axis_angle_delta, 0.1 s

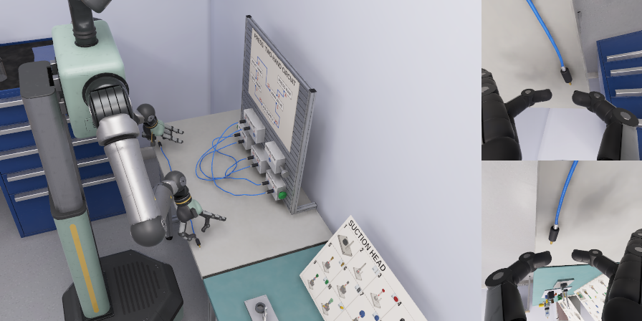R 306 -276 45, 25 -36 -90, 94 31 14, 26, tips 0 -23 129, 23 99 133, 0 21 131, -23 103 129. L 304 312 44, 27 34 -90, -91 40 -12, 26, tips 0 23 129, 23 -99 132, 0 -21 131, -23 -100 132. Base. Camera -18 -1386 1427, 29 69 -66, 93 -36 4

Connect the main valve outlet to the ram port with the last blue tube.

right position: -0.2 0.1 -1.0; rotation: 0.02 0.12 -0.99 0.5; gripper: 2.6; thumb: 0.0 0.1 0.0; index: 0.0 0.4 -0.4; middle: 0.0 0.0 0.0; ring: 0.0 0.0 -0.1
left position: 0.1 0.1 -0.9; rotation: 0.00 0.03 1.00 2.0; thumb: 0.0 0.0 0.0; index: 0.0 -0.4 -0.4; middle: 0.0 0.0 0.0; ring: 0.0 -0.4 -0.4
base: 0.0 0.0 0.0
